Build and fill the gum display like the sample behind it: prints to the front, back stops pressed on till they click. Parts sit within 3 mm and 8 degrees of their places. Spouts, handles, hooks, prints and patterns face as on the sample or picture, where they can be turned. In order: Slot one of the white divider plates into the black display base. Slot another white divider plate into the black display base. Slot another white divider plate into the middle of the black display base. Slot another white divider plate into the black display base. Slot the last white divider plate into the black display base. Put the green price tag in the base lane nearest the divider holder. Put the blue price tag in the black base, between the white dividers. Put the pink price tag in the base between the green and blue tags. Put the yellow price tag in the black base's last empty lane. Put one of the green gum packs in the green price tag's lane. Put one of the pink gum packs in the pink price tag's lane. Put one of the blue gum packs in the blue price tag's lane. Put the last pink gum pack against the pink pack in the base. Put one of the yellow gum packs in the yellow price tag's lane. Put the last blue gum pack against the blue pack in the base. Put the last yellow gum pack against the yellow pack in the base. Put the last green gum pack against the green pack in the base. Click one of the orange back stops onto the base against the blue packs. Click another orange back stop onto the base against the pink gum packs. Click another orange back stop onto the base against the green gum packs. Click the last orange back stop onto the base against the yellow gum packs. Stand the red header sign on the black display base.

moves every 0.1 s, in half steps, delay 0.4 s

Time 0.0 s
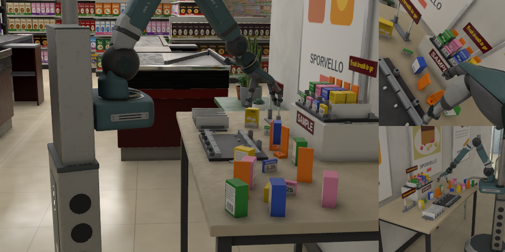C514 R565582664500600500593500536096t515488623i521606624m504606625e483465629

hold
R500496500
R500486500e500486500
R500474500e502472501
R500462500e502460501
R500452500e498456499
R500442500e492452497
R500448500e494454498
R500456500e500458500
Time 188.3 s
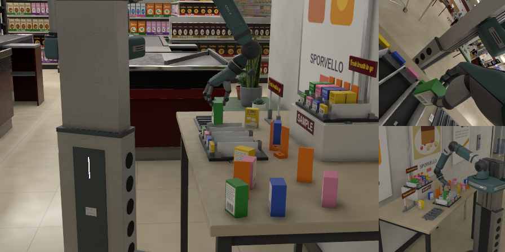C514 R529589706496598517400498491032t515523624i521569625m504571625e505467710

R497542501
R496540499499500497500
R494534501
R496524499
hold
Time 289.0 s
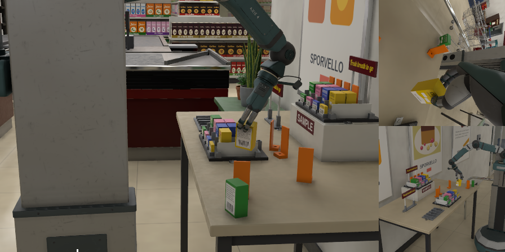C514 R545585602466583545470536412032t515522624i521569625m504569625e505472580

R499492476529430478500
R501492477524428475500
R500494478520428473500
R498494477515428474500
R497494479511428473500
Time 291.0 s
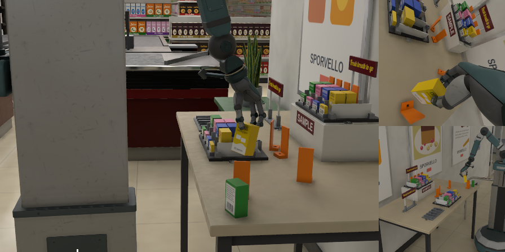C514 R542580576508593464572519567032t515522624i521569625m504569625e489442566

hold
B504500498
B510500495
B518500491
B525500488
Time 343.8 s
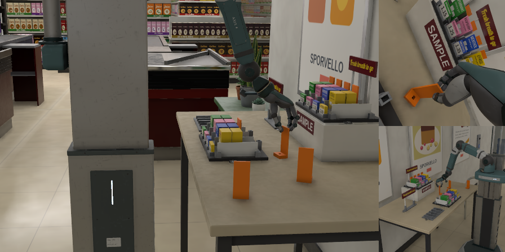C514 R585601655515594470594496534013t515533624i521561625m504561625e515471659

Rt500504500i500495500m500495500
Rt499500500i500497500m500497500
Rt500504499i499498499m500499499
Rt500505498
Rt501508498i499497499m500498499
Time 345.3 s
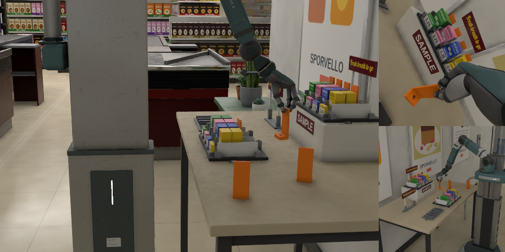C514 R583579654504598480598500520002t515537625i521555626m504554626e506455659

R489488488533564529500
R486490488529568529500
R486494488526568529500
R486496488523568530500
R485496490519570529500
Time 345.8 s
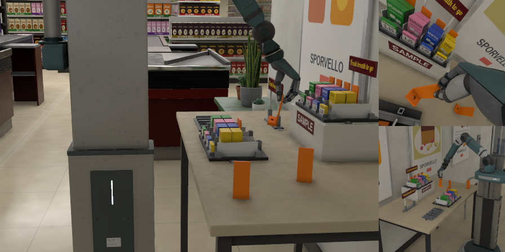C514 R580574653478596519591527468002t515537625i521555626m504554626e504452656

R485496490516572530500
R482498491512572532500
R481498492508570532500
R483498493504570534500
R482498495499570533500
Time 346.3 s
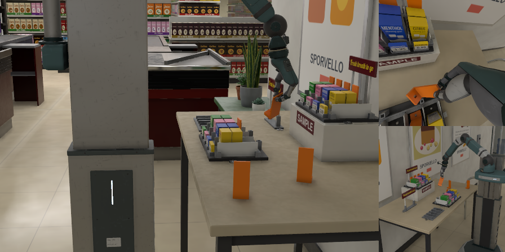C514 R576572652476584549550554432002t515537625i521555626m504554626e505455653

R482498498496570536500
R482496498490570537500
R482498498486568536500
R481498499482566538500
R483496501477564538500
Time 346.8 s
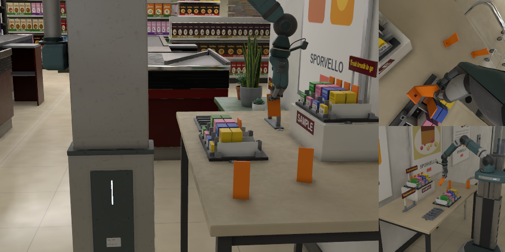C514 R571572650491578562475559423002t515537625i521554626m504554626e508460652

R484498502472562539500
R484498502469560539500
R484498502467554538500
R487498501468544534500
R490500501473532526500
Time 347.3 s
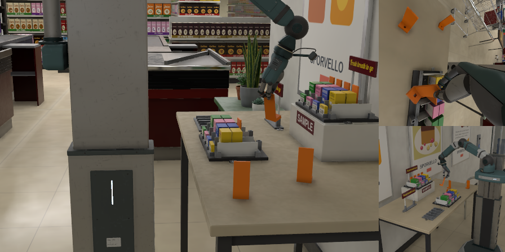C514 R567571650497587548419526447002t515537625i521554626m504554626e513469652

R496500499483520515500
R498500499493508507500
hold
hold
hold
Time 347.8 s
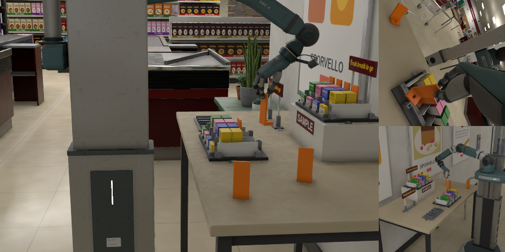C514 R565571649489595530404497472002t515537625i521554626m504554626e518481654

B503500499
B513500496
B527500492
B541500489
B552499486
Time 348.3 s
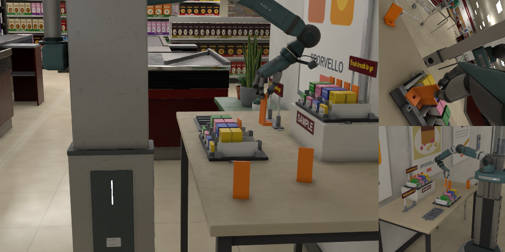C514 R564571649488595530404496473002t515537625i521554626m504554626e518482654

B559499483
B562499483
B561499484
B557499484
B549499487
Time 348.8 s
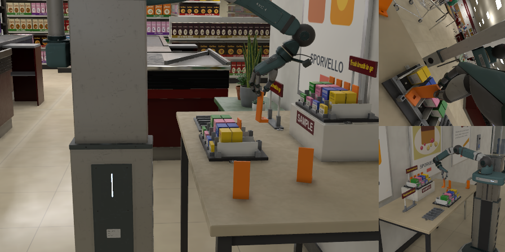C514 R563571666489595531403496477002t515537625i521554626m504554626e516482673

B538500490
B525500494
hold
hold
hold
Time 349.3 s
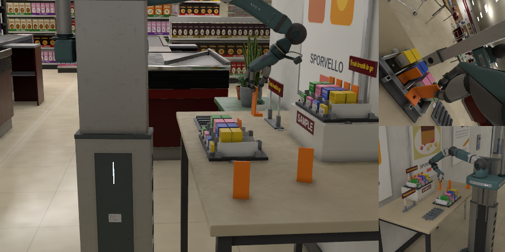C514 R562571688491595531402496482002t515537625i521554626m504554626e516482696

hold
hold
hold
hold
hold
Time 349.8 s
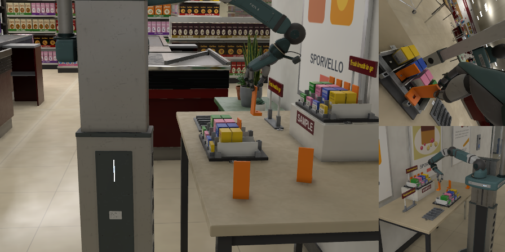C514 R562571689491595531402496483002t515537625i521554626m504554626e516482698

hold
hold
hold
R481500499
R460502499500502500500
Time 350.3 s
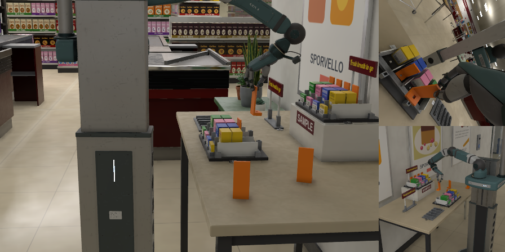C514 R562571689491595531402496483002t515537625i521554626m504554626e516482698

R441506499
R435514500500504500500
R454528501
R480540501
R494548501
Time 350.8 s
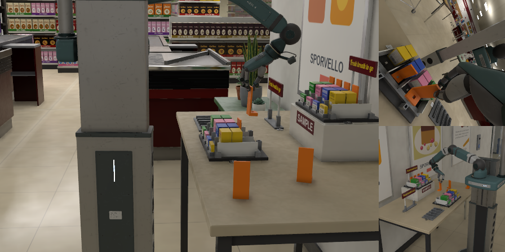C514 R554572689491595531401496484002t515537625i521554626m504554626e513475698

R497548501
R494548501
R493548500
R493542500
R494536498
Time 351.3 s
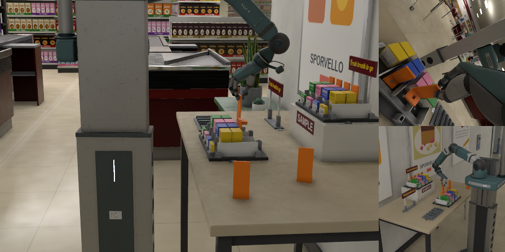C514 R548582689491595532401496485002t515537625i521554626m504554626e514476697

R496520499
hold
hold
hold
hold
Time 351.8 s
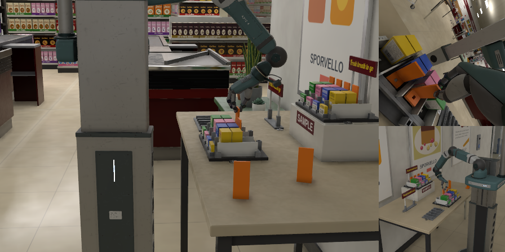C514 R546592689492594532401496485002t515537625i521554626m504554626e515482696

R501500498500500500500
hold
R500500500
hold
hold
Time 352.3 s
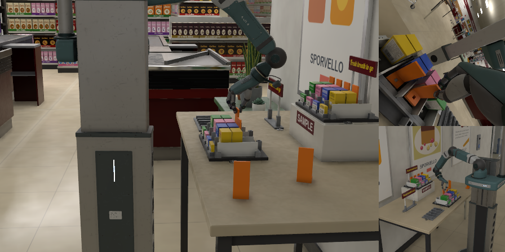C514 R546592689492594532401496485002t515537625i521554626m504554626e515482696

R497500501
R497504501
R497508501
R497512501
R499514502
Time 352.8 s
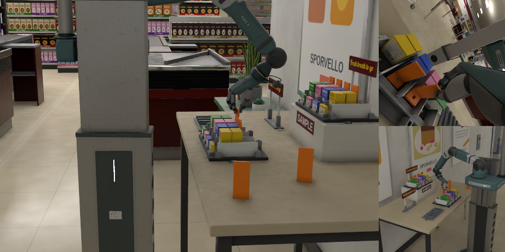C514 R546592689492594532401496485002t515537625i521554626m504554626e515482696

R500514500
R496512499
R491508499
R491502499
hold
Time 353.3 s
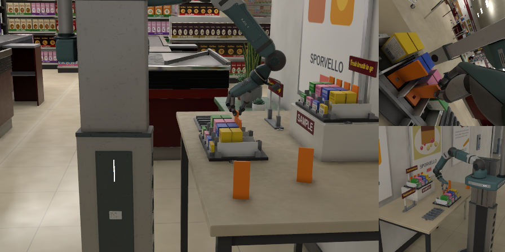C514 R546596689492594532401496485002t515537625i521554626m504554626e516485696

hold
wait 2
R500500500
hold
hold
Rt501518493i499489496m501494498
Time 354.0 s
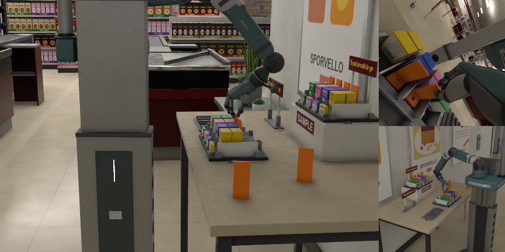C514 R545597689492594532401496486002t515537625i521554626m504554626e516484695

Rt504534482i498478489m501489494
Rt507547468i497468481m501483490
Rt508547467i497467479m501482489
Rm501481489
Rt507546468
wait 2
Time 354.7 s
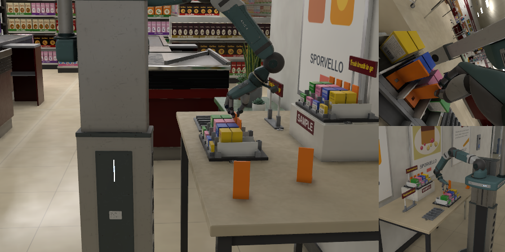C514 R545597689492594532401496486000t516540624i521554626m505554626e516484695

R502506501
R504512501
R503512499
R500510500
R500514500
R500516500
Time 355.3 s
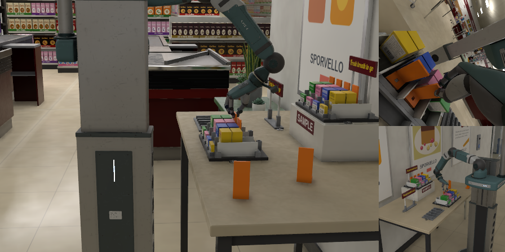C514 R545597689491594532401496485000t516540624i521554626m504554626e516486696

R500520500
R502524501
R503526499
R500530500
hold
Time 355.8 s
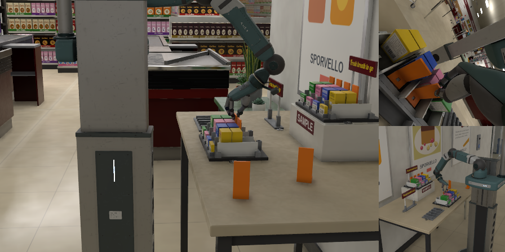C514 R545598689491594532401496485000t515540624i521554626m504554626e516487696

hold
R500522500
R500514500
R500508500
R500502500
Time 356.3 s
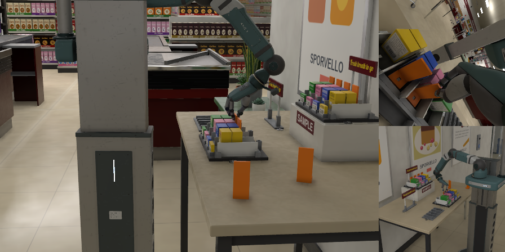C514 R545599689492594532401496485000t515540624i521554625m504553625e516487695

R500498500
R500496500
R500496500
hold
hold
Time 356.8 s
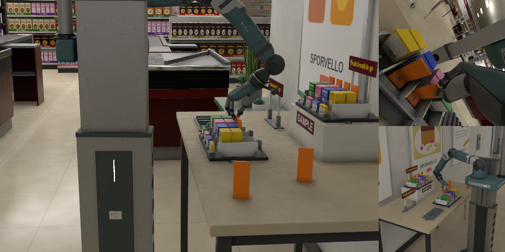C514 R545598689491594532401496485000t515540624i521554626m504553626e516486696

R500500500
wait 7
Rt504535481i498475487m501486493
Rt501511496i499492497m500496498
R500500500t500499500i500501500m499501500
Rt499497500i500503500m497503500
Rt500495500i500505500m499506500
Rt499492500i500508499m499509499
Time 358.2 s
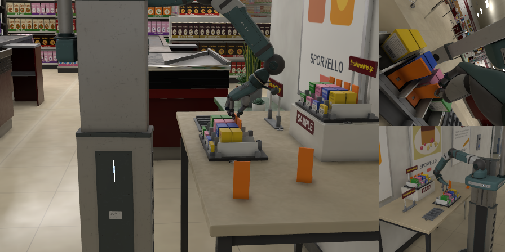C514 R545598689491594532401496485000t516539624i521554626m508554626e516486696

Rt499494500m499507499
Rt499497500i500503499m499503499
R500494500
R500474500i500499500m500499500
R500456500
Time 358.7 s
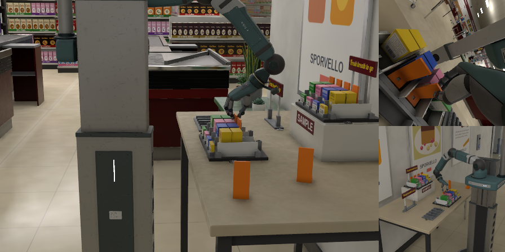C514 R545598689492594532401496485016t515531624i521562625m504563625e516486696

R501450498
R500458500
R500476500
hold
hold
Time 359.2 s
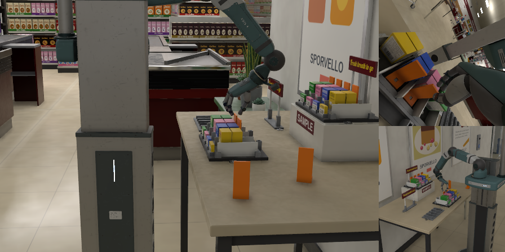C514 R545592689492595532401496485017t515531624i521562625m504563625e515480696

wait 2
B500500499
B501500494
B503500485
B506500474
R500500500 B508500463
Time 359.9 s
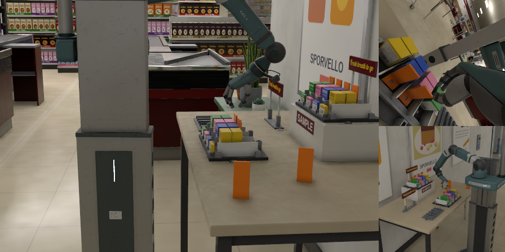C514 R545588689492594532401496485017t515531624i521562625m504562625e514478696

B510500454
B512499445
R499500497 B514499438
B515499432
B517499427
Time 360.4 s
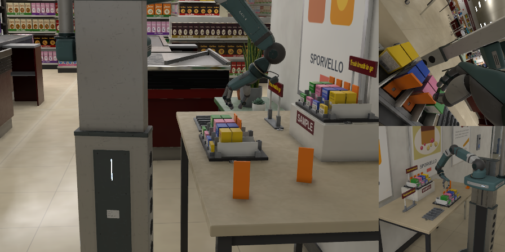C514 R543588679496594532400496498017t515531624i521562625m504562625e513478691

B518499421
B518499418
B518498416
B518498416
B518498418
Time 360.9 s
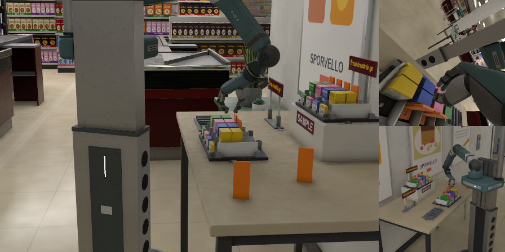C514 R536588662503594533402496521017t515531624i521562625m504562625e509478680

B518499422
B517499425
B516499429
B514499436
B513499444
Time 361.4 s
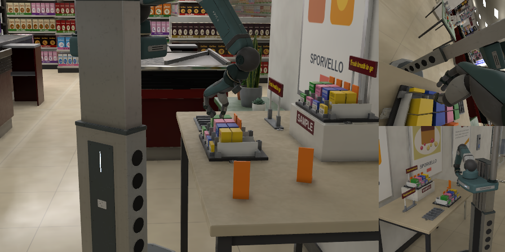C514 R521588643513594530413496549017t515531624i521562625m504562625e501478668

B511499452
B509499461
R502500501 B506499471
B504500481
B502500492
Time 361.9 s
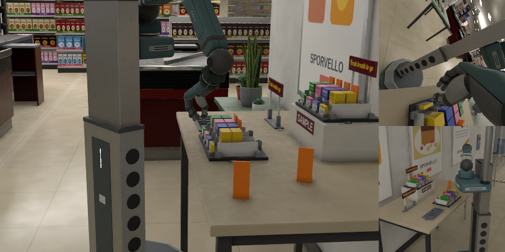C514 R507588632520594527426496568017t515531624i521562625m504562625e493478661

R502500501
hold
hold
hold
R506500484493492488500
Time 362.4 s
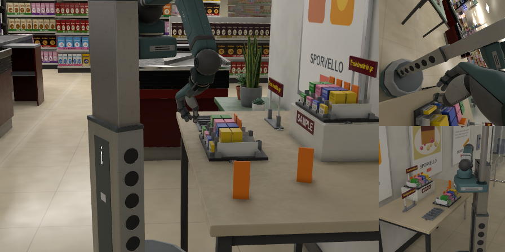C514 R503588630521594525431496572017t515531624i521562625m504562625e490478659

R513500466486480474500
R519500446478468464500
R525500433471458457500
R528498425467450456500
R530498422463444458500
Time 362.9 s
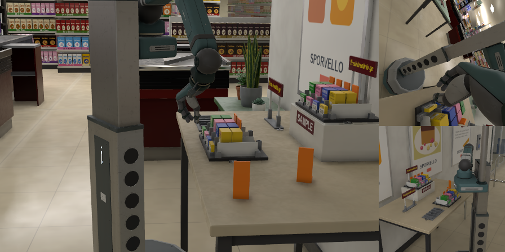C514 R505588626528593523426506567016t515531624i521562625m504562625e490476660

R532500420459442463500
R534498420458440470500
R534498420457440474500
R534498420454440479500
R534498420452440485500
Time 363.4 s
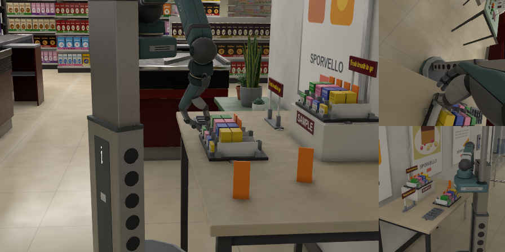C514 R513588607553584516415550520016t515531624i521562625m504562625e487472660

R535498422452438490500
R537500423450438496500
R537502423448440499500
R538502425445442504500
R537504426444444508500
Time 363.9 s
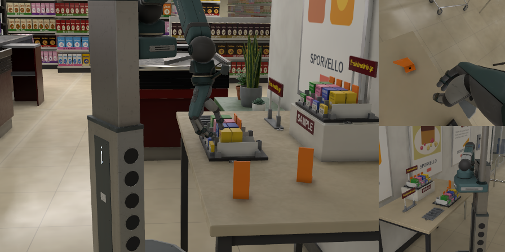C514 R523587584557581515436555447016t515531624i521562625m504562625e487474660

R538508429446448512500
R534512434447454515500
R527518448458466513500
R519520467472478510500
R510514485485490504500
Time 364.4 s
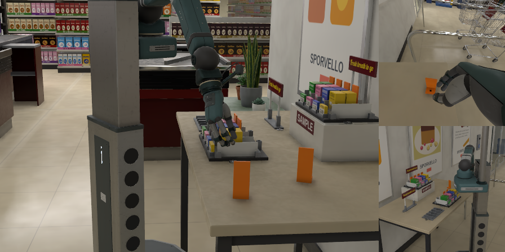C514 R532588566547588503470520407016t515531624i521562625m504562625e489483657

R503506495
R500500500498500499500
hold
hold
hold
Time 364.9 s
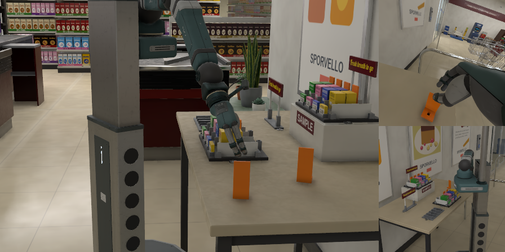C514 R536592557541591492487497401016t515531624i521562625m504562625e490493656

R500500500
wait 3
R500518500501498503500
R498538499499496504500
R498546499
R500538500
R500522500
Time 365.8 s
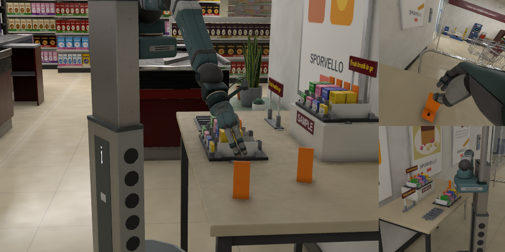C514 R536594557540591492488496401016t515531624i521562625m504562625e490494656

hold
hold
hold
hold
Rt500504500i500497500m500495500
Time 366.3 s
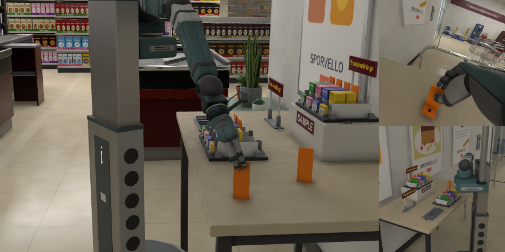C514 R536601557540591492489496401016t515531624i521562625m504562625e490501656

hold
Rt500504500i500497500m500495500
Rt500504500i500496500m500495500
Rt500504500m500495500
Rt500504500i500496500m500495500
Rt500499500i500496500m500499500
Ri500497500m500501500
